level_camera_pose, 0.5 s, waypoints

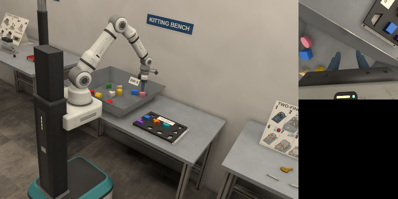R 52 776 1754, 0 100 -1, 3 -1 -100, 44. Base. Camera 945, 6 44 90, 99 -13 0
R513694689500600499503499400044 B500500500

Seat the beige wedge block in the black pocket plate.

R486700729500600499535500406044
